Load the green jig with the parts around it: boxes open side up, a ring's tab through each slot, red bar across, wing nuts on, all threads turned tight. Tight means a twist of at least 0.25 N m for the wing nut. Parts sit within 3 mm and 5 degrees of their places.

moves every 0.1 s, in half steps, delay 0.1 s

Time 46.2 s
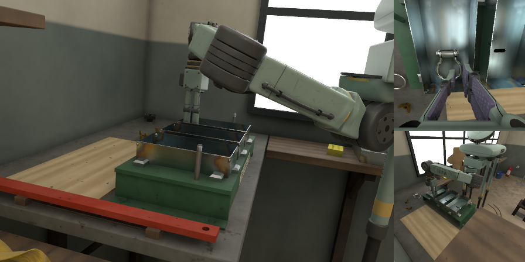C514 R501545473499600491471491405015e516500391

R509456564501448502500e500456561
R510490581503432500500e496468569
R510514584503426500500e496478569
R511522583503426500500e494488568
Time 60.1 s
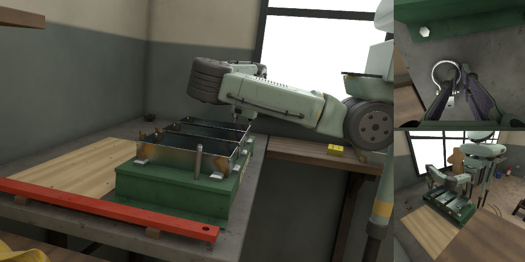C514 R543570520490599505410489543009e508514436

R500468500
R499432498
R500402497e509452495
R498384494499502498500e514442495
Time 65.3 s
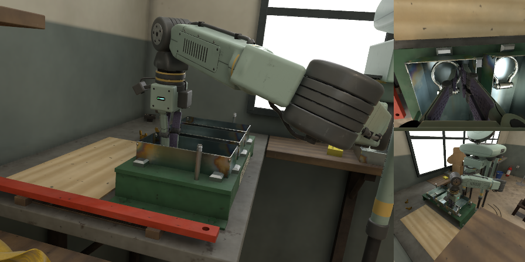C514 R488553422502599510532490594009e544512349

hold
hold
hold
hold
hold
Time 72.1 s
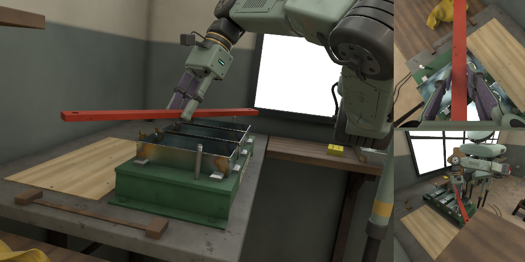C514 R497529416463588471437500578030e555488351

R551496556500466500500e453472554
R551494556500464500500e457468559
R550494558500464500500e465460563
R550496558500464500500e475456565
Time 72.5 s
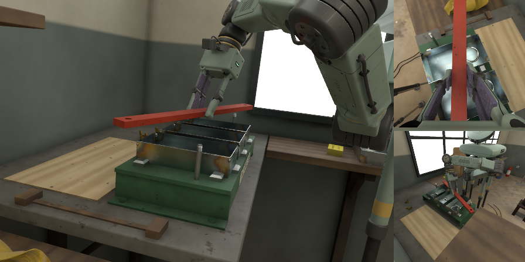C514 R509530430475588461416500554030e543479367

R550496555500466500500e472470562
R545496548500470500500e466488554
R530504532499480498500e471498538
R518514519499490498500
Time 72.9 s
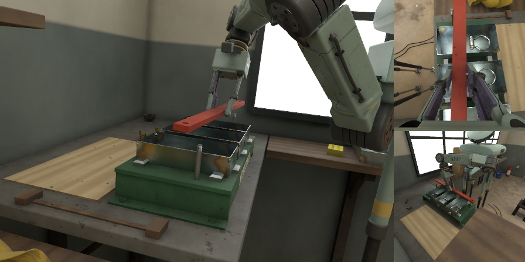C514 R519530441485588456405499530030e537475378

R507510509
hold
hold
hold
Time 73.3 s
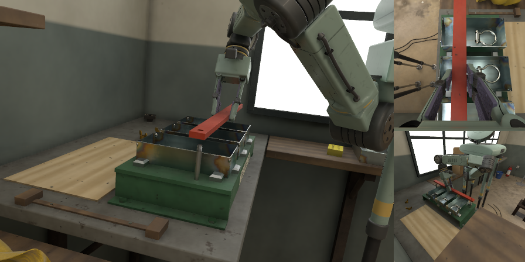C514 R520533442487589455404500528030e535476379

hold
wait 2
R501500502498498501500e491508502
R501506502e484518502
R501510502497498500500e480522500
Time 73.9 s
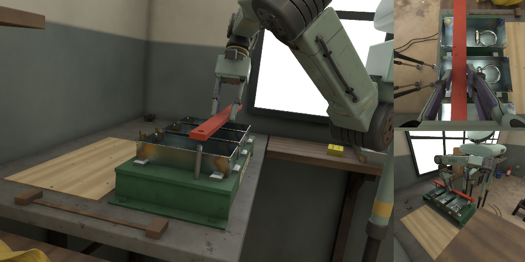C514 R520534442487588455404500527030e535477379

R501508502e481520502
R501504502498500501500e490510500
R501502502e496504501
R503502500e498500501
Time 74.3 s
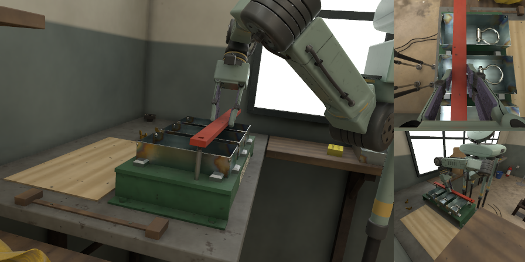C514 R520537442487588455404500527030e531481380

R503502500e498500501
R501498502e500498503
Re500496503
hold
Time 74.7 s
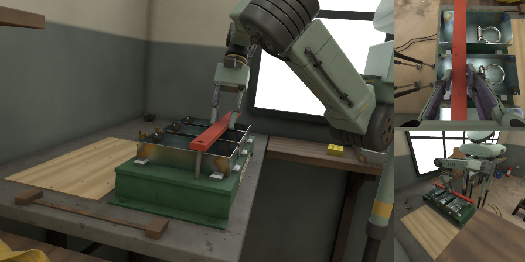C514 R520539442487588455404500527030e530482380

hold
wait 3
R501504502
R501516502
R501516502
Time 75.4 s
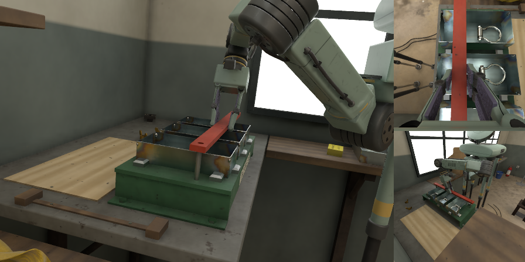C514 R520540442487588454404500527030e530482380

R501508502
R503500500
hold
hold
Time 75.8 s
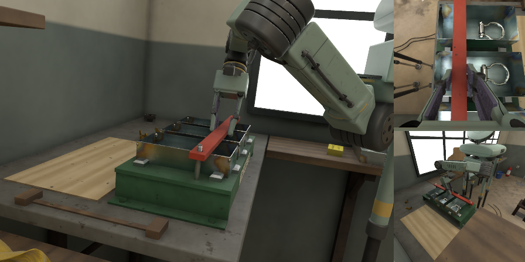C514 R520543442487588455404500527030e529484380

R502502499500500500514
hold
hold
hold
hold
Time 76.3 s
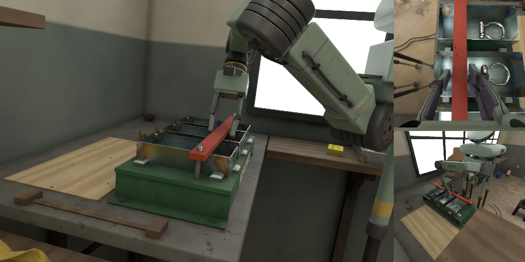C514 R521543442487588455404500527043e529484380

hold
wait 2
R497470502e510482503
R492444509501496502492e515472506
R468450537509486505500e500480526
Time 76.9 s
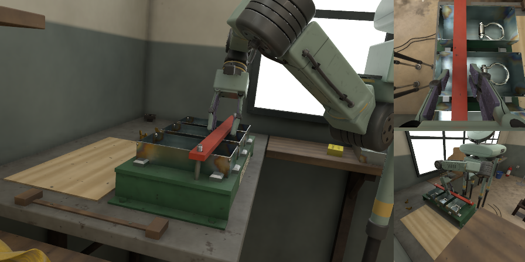C514 R520539443487588455404500527044e531481380

R440472569516476508500e481490548
R422492589521470507500e470500562
R417506598522466508500e463510567
R415510599523466510500e463516569
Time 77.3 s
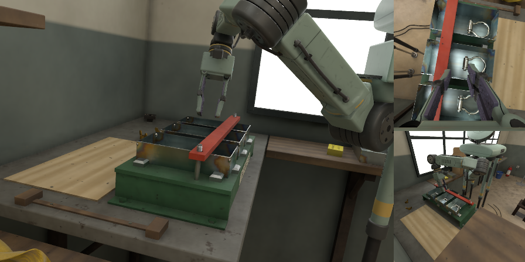C514 R509534456490592462401494511036e527480389

R415512599525466509500e466520570
R413512600525464506500e467524571
R413512600524464504500e469528577
R415512599522464506500e473530582
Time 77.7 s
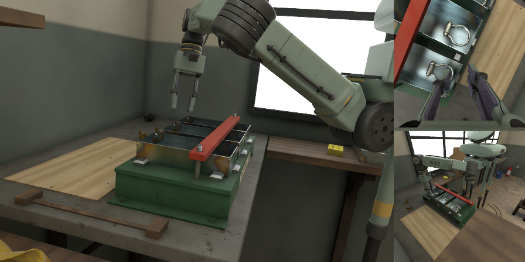C514 R490536477495597476402490482036e519484405

R415512599522462503500e476534587
R413512600521462501500e483536595
R415520596521464501500e489540597
R430546580518470501500e492546577
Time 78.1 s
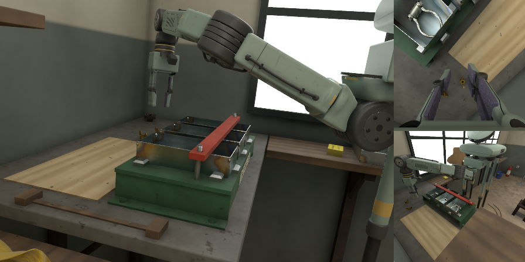C514 R472538499499600490411495454036e514491426

R448572561513478500500
R472574532507488502500
R490560510
R498536501
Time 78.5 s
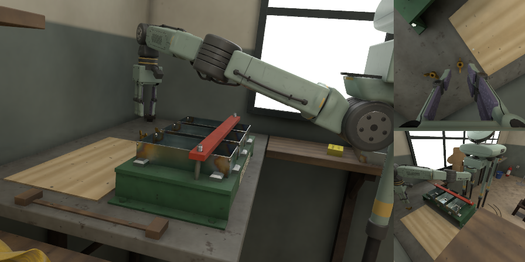C514 R461550512501600499421500439036e512502439

hold
hold
hold
hold
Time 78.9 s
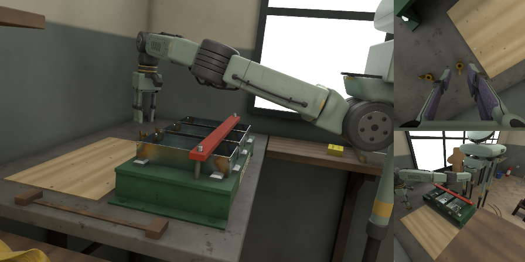C514 R460555512500600500421500439036e511504438

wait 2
R498526501
R497550502e495520496
R497558502e495522494
R498552501e494522495
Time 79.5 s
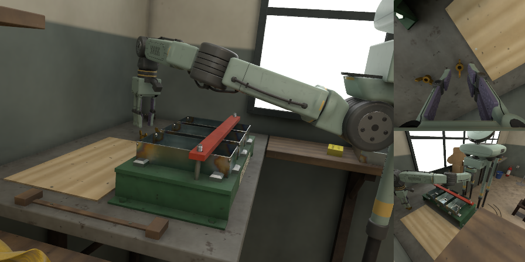C514 R460562513500600500421500439036e510507437

R500540500e495518494
R500528500e498510497
R500514500
hold
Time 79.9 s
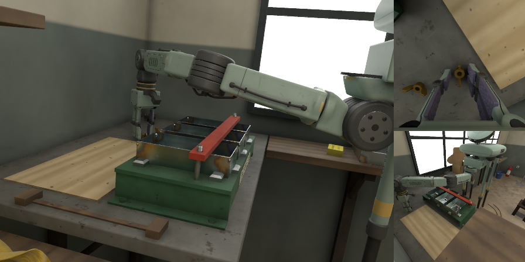C514 R460569513500600500421500439036e509510437

hold
R500500500500498500473
hold
hold
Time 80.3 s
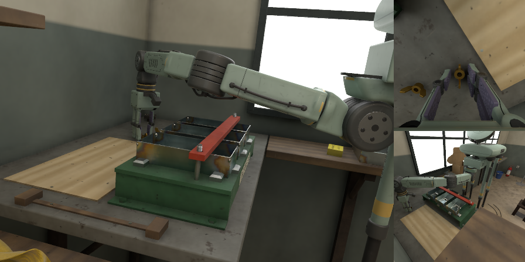C514 R460570513500600500421500439034e509510437

hold
hold
hold
hold
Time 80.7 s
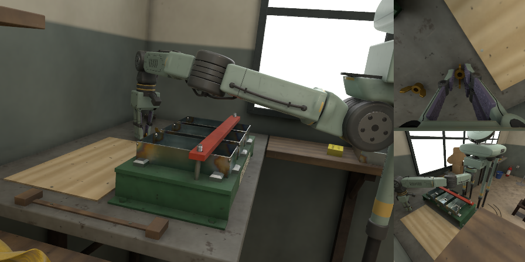C514 R460570513500600500421500438020e509510437

hold
hold
hold
R500476500
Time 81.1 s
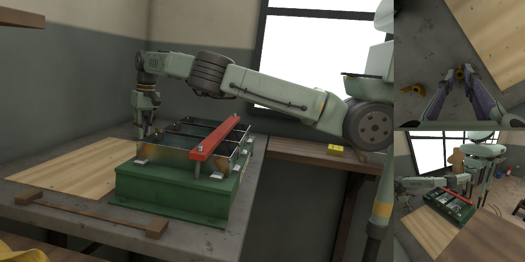C514 R460570513500600500421500438019e509510437

R502450499
R506416498500502500500
R518398496500504500500e513450500
R554404488500512500500e513442467
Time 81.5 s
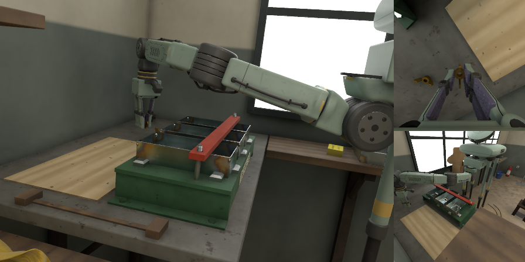C514 R461556512500600500421500439019e510506437

R593430476499520498500e510448434
R612452468499526498500e510456421
R623464465500528497500
R627470467499528496500e502496435
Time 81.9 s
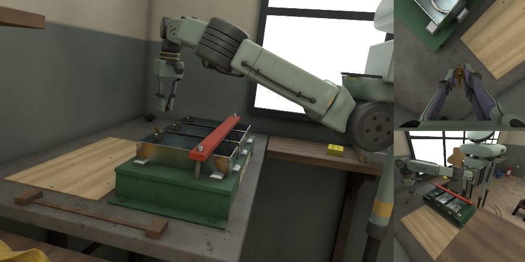C514 R485541506499600500411499455019e513492421

R628468466499528496500
R625468466499528498500
R627468467499528498500e513480462
R624470467498528497500e514478469
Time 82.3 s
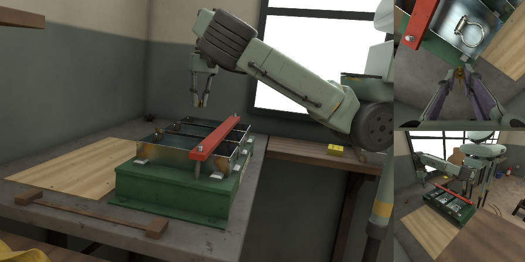C514 R513533499498600501403499475019e515490410

R613474470499526496500e511484479
R582492479500518497500e506494485
R550508486499510498500
R524510494
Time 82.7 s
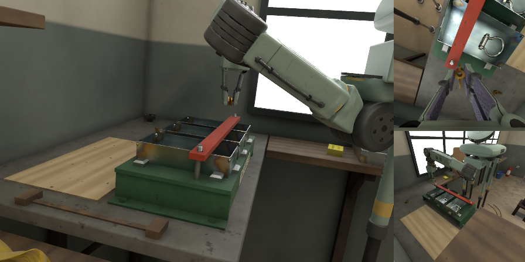C514 R530531494499600500401499488019e517487406

R507504499500502497500
hold
hold
hold
